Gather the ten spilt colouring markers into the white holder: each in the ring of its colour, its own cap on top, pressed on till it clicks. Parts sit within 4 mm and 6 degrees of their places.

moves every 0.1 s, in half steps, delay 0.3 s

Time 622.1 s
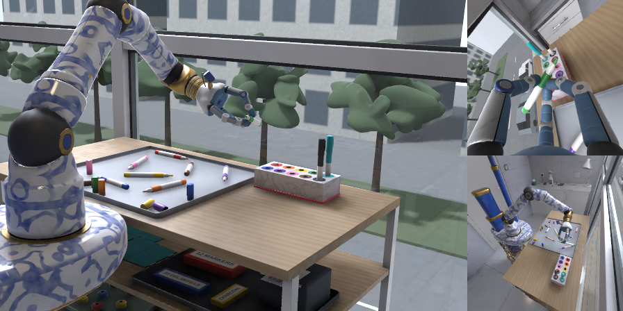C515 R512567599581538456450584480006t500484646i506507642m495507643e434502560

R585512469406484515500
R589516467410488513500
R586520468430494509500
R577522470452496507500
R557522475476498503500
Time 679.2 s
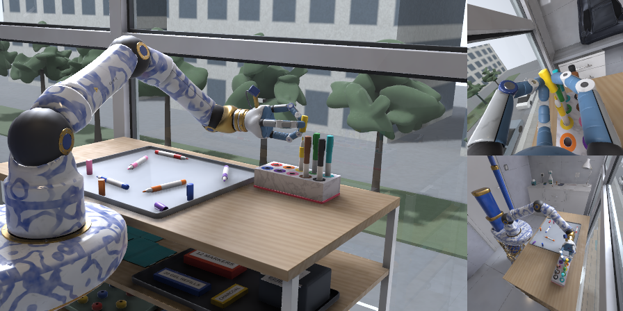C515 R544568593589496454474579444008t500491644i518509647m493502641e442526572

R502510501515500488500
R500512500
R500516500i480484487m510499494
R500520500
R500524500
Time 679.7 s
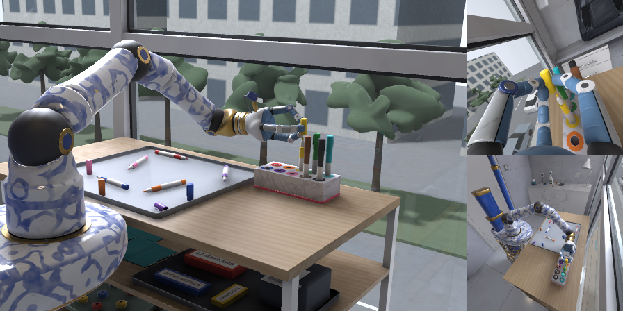C515 R545570593588493453481585451008t500491644i515512646m492501641e442528573

R500526500i482482487
R500526500
R500528500t500512493i479487487m509501495
R500516500
R500510500
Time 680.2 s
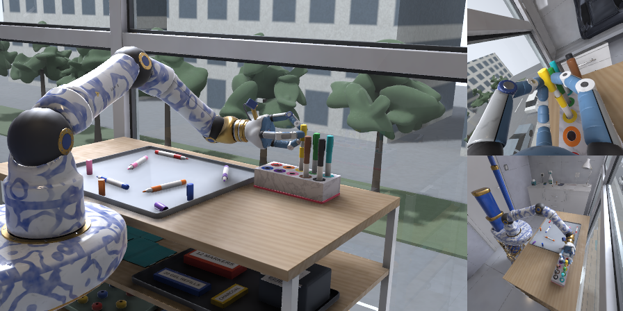C515 R544575593588493453481585451008t500490644i517509646m493500640e443532574

hold
hold
Ri479486487m509502496
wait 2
R500504500
hold
Rt500506497i488493494m505501498
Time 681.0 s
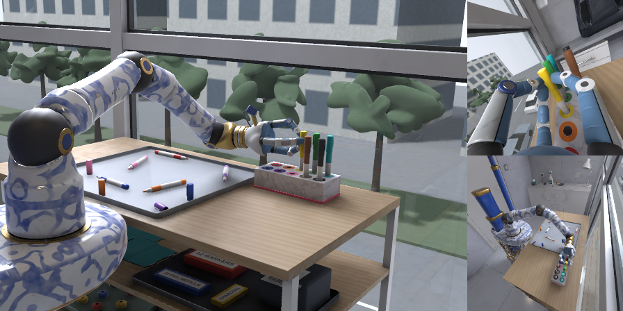C515 R545578593588493453481585451008t500490644i518508647m493500640e443535574

R499500502t500500501i499500500m501500500
R496498502t500499500i501501500m499500500
R492498504t500498500m498501500
R487496506t500498499i501500499m497501500
R481492511t500497499i501501499m497502500
R466484516507500507500t500487501i506505499m490507503
R445476521517498521500t500485502m487510505
R424470524531498537500t500487502i504504500m488510505
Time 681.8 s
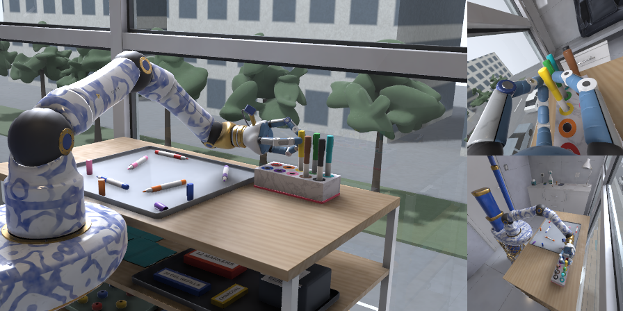C515 R543578594588493453481585451013t500488644i521510647m491501640e442534575

R408474531541498551500m491507503
R397482533546500557500t500497501m495505502
R387490533547502560500
R382496535545504559500
R382502535542506556500
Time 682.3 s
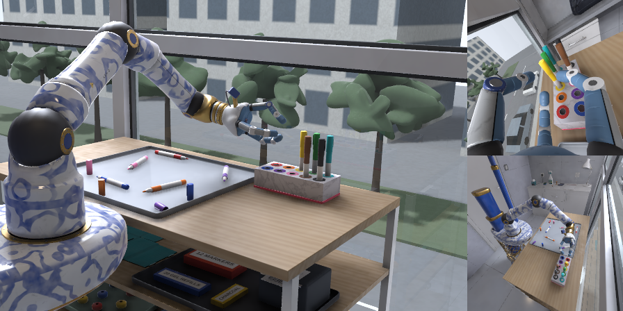C515 R527573601587524457461586469039t500472646i526514646m478512645e435515569

R380508536539506554500
R378514537537508553500m499500500
R376520536534508551500
R375524537530508549500
R373528536527508546500
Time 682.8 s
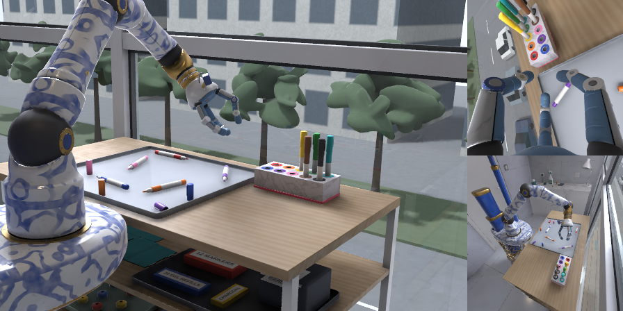C515 R495574611560576475422563501042t500471647i526514646m475514646e433496554

R373534536524508544500
R375540537521508540500
R375546537519508536500
R388550532515506529500
R406552527511502519500
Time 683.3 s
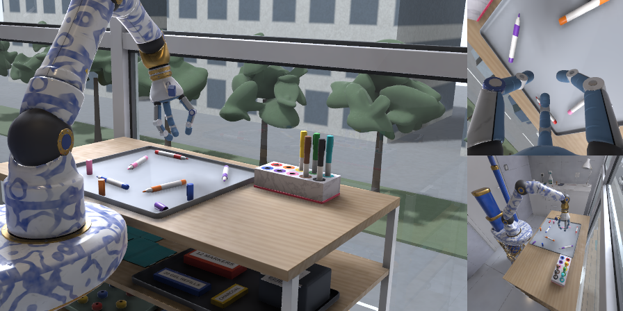C515 R461581621523597495405524519042t500471647i526514646m474514646e432491549

R435548519505502511500
R465538510
R485524505501500503500
hold
hold
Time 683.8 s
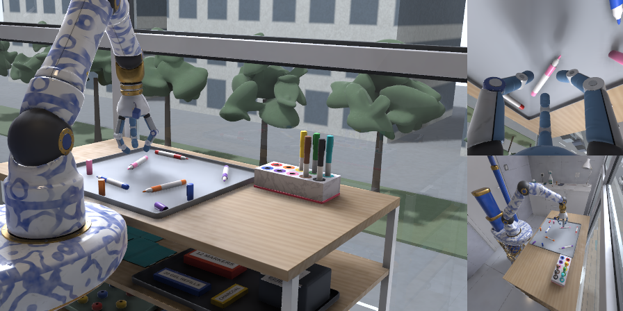C515 R433594630503600506403501525042t500471647i526514646m474514646e430494553

hold
hold
hold
R502516501t500505500i496498500m504498500
R502532501500498500500
R502536501t500505500m504498500
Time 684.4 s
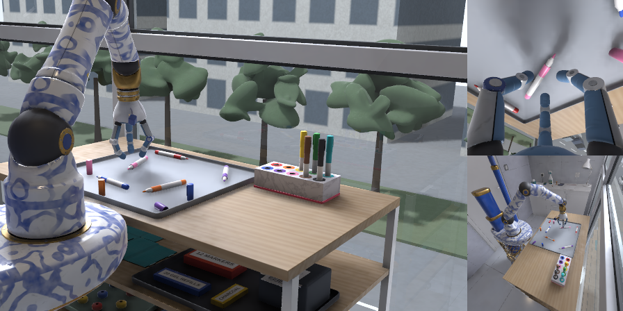C515 R431597630502600506403500525042t500471647i526514646m474514646e430495554

R500530500t500505500i496498500m504498500
R500520500t500505500i496498500m504498500
R500514500t500505500i496498500m504498500
Rt500505500i496498500m504498500
Rt500505500m504498500
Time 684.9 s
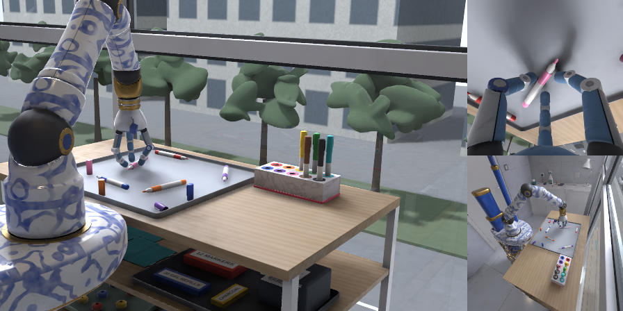C515 R432604630501600506403500524033t500477647i522512646m479512646e431498557

Rt500505500i498499501m504498500
Rt500499500i502501501m504497500
Rt500499500m505497500
Rm505496500
Rm505496499
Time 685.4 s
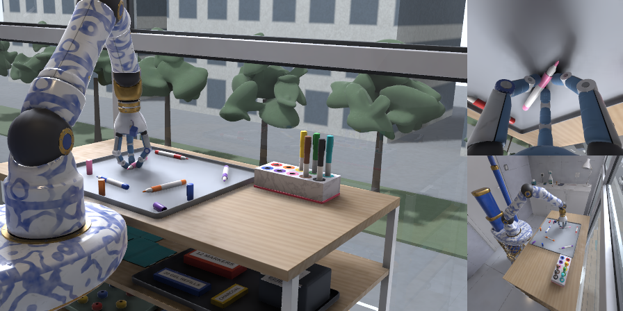C515 R432605630502600506403500524021t500483647i517510646m484510647e431498557

Rm506495499
Rm506495499
Rt500505498i496498498m507495496
Rt500514493i485492492m516490489
Rt500522488i476486485m524485481
R498502499t500523487i479487486m523483481
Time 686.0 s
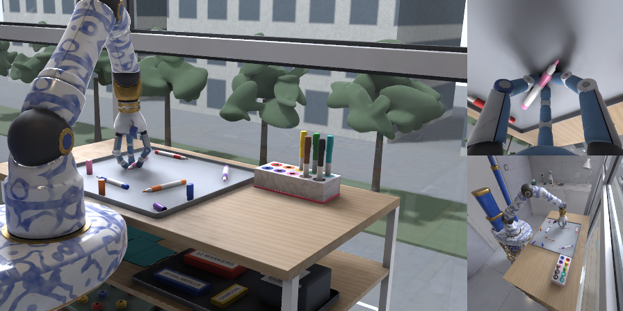C515 R431605631501600507403500524019t500481647i518510646m488508648e431498557

R501490498t500521488i484488488
R507472497m518484484
R524444489499498497500
R545424479497494493500
R572420466489482481500e496470466
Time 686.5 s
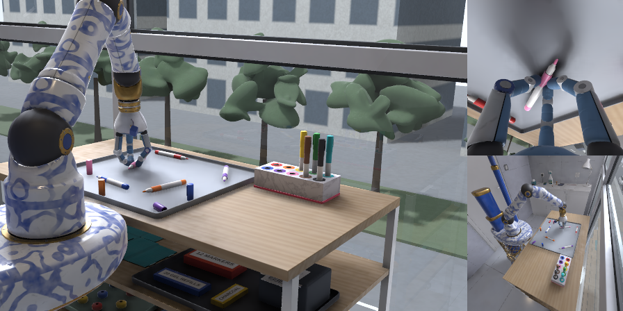C515 R432604630502600506403500524007t500484645i508507642m497507643e431498557

R595424457479470467500
R602436454469460460500
R607448453462456456500
R610460453454454453500
R610466453449454454500
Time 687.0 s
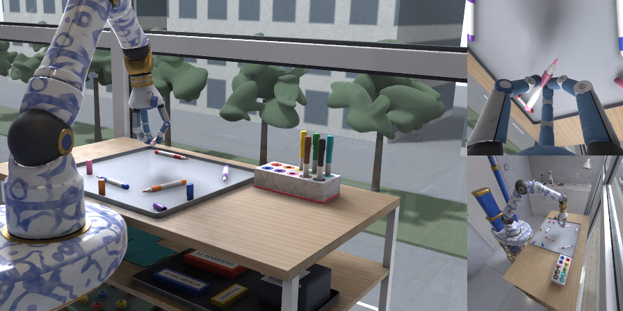C515 R450585622518598498402518507007t500485645i508507642m498507643e430491549

R612472454443456455500
R610478453439460458500
R610482453435464460500
R614486450432468462500
R614490450431474467500
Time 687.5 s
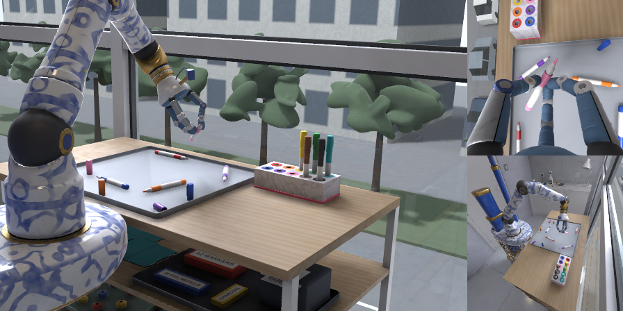C515 R480575609558577474422543454007t500485645i509507642m498507643e430492551

R615494449430478468500
R618500448432484469500
R621504448434488473500
R611510451448494480500
R595514457466496487500
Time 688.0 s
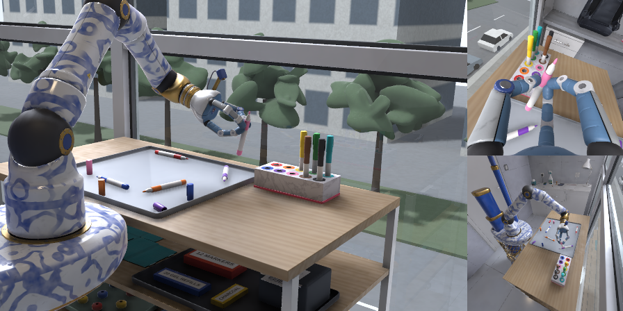C515 R511570594584534457449520417007t500485645i509507642m498507643e433500558

R569516468482498491500
R542514480493498496500
R517508492
hold
R500500500
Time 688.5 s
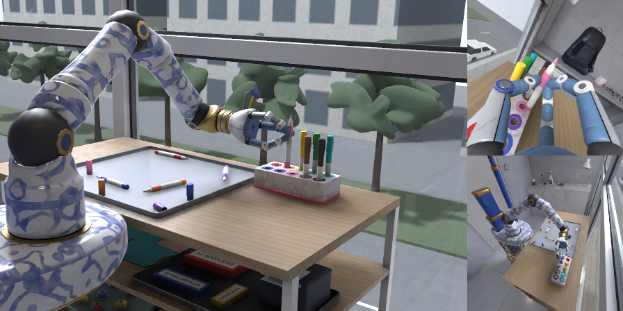C515 R535573583588507453453497412007t500485645i509507642m498507643e443512564

hold
R501500498503500499500
R503502499512500496500
R503504499522500493500
R503508499516500494500
R501512498
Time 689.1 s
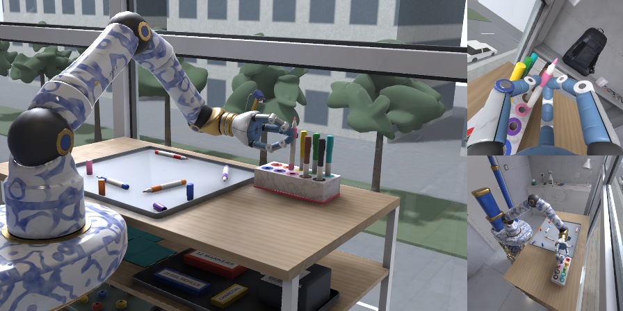C515 R536573582588507454454498411007t500485645i509507642m498507643e444513564

R500516500
R500516500
R500510500
hold
hold
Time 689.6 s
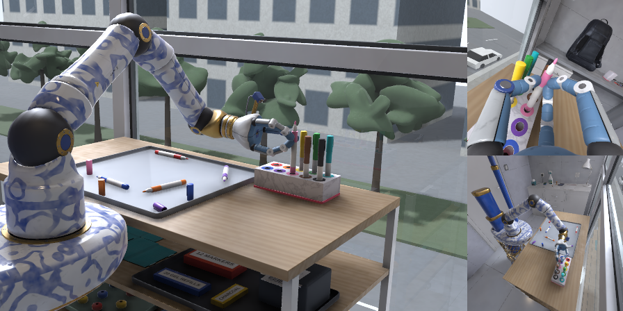C515 R537576582589508454454508412007t500485645i509507642m498507643e444514565

R500510500
R500520500
R500530500
R500534500
R500528500
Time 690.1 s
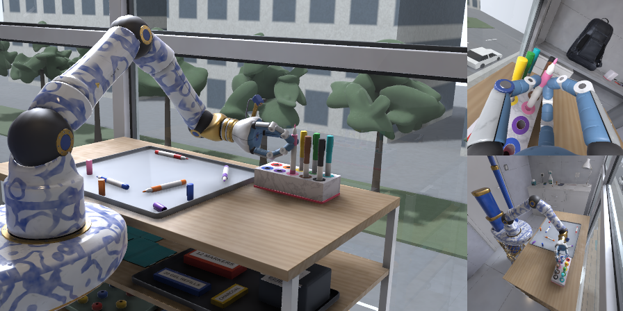C515 R537578582589508454454508412007t500485645i509507642m498507643e444515565

R500518500
R500508500
hold
hold
hold
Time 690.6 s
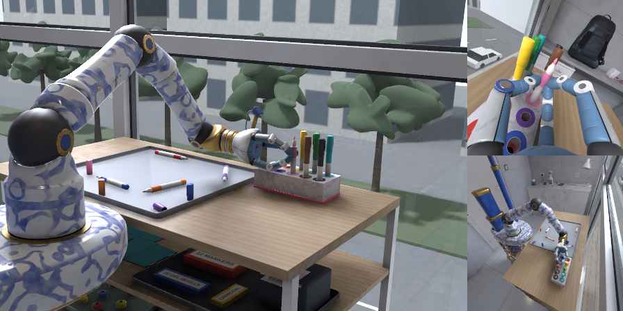C515 R537585582589508454454508412007t500485645i509507642m498507643e445520568

Rt500511495i491494495m509491493
R497498501t500499500i499500500m501500500
R493496503i501500500m499500500
R489494505t500499500i501501500m499501500
R483490508t500499499i502501499m498501499
R473484511502500504500t500498500i502501500
R450474518508500517500t500491500i510505502m487505501
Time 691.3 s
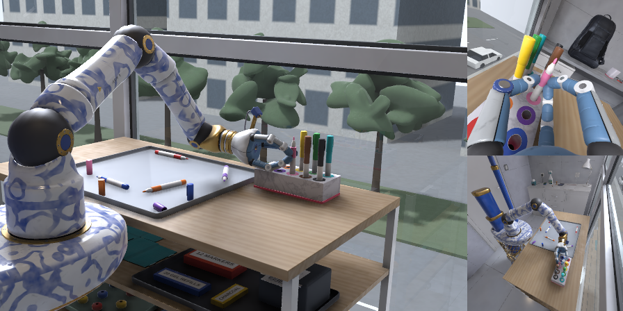C515 R536585583589508454454508412010t500482646i510508643m496508644e445520568

R425464523515500532500t500490501i513506504m482506503
R400460525524500547500m483505503
R381464527529500557500t500495501m489503502
R371472528530502560500i504501501
R365480526530502560500m497501501
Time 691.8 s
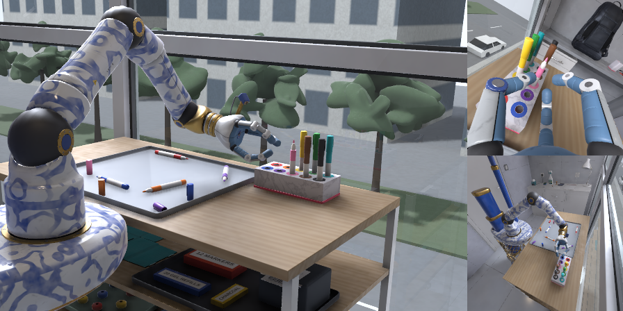C515 R522579588586526456453508412031t500474646i520512645m483513645e440510564

R364488525528500556500
R361494526525500553500
R358500526525502550500m499500500
R358504526523502549500
R358506526522500546500
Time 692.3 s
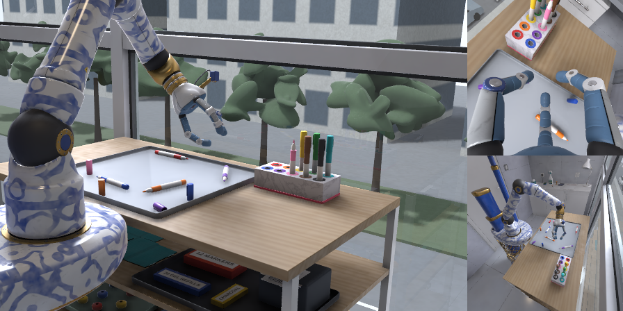C515 R487575595560574470450506414042t500471647i525514646m475515647e434489546

R355510527521500545500
R355516527519500541500
R355520527516500537500
R356526525514502533500
R361532526515502529500
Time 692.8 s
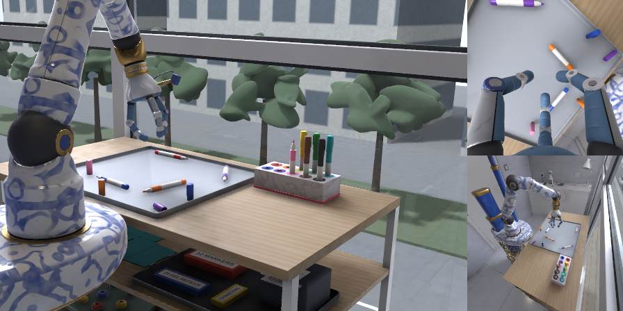C515 R448577603526596488448503415042t500470647i525514646m475515647e429483537

R379538524512500522500
R400540518506500516500
R436538513
R467532507
R489518502502500501500
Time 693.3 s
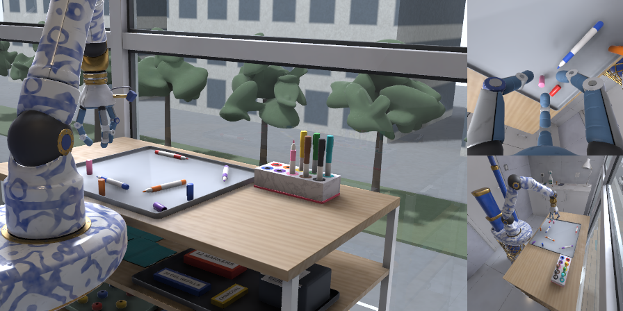C515 R412585610503600499447501415042t500470647i525514646m475515647e426483539

hold
hold
hold
R500514500t500506500i496498501m505497500
R502528501
R501534503t500506500i496498500
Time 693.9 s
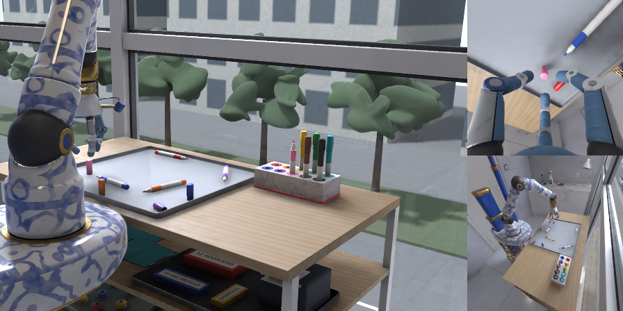C515 R406591612500600500447500415042t500470647i525514646m475515647e424486544

R500532500t500506500i495497500m505497500
R498524499t500506500i495497500m505497500
R500514500t500506500i495497500m505497500
R500506500t500506500i495497500m505497500
R500502500501500503500t500506500i495497500m505497500
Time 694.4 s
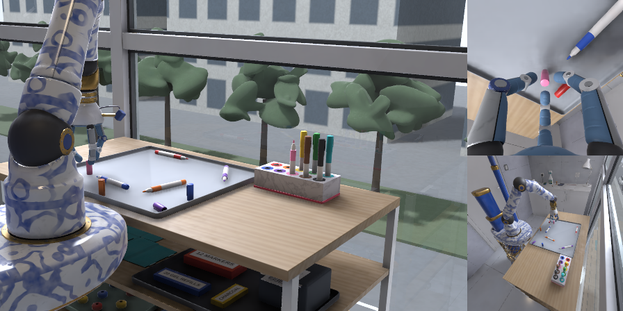C515 R406597612500600500447500415031t500477647i521512647m480512647e425488547

Rt500506500i495497500m505497500
R501500498500500500500t500506500i495497500m505497500
Rt500502499i497499499m502499499
Rt500505497i493496496m507496496
Rt500508495i489493493m511493493
